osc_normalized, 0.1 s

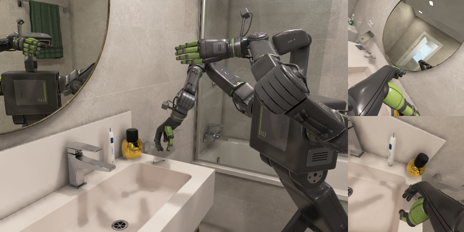R 424 -266 96, 8 31 -95, 49 -84 -23, 31, tips 15 26 123, 24 73 125, 6 72 125, -10 40 66, -21 39 59. L 372 -125 502, 30 -94 -19, -95 -30 -1, 96, tips 15 12 123, 21 -106 124, 4 -106 125, -13 -107 122, -28 -104 102. Camera 733 794 509, -30 -92 -24, -95 31 2

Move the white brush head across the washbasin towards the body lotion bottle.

[-0.015, -0.098, -0.034, -0.087, 0.017, -0.061, 0.49, 0.004, 0.069, -0.018, -0.005, -0.029, -0.006, 0.000, -0.036, -0.009, 0.000, 0.000, -0.012, -0.001, 0.000, -0.012, 0.000, 0.000, 0.000, 0.000, 0.000, 0.000, -1.00, 0.000, 0.000, 0.000, 0.000, 0.000, 0.000, 0.000, 0.000, 0.000, 0.000, 0.000, 0.000, 0.000, 0.000, 0.000]
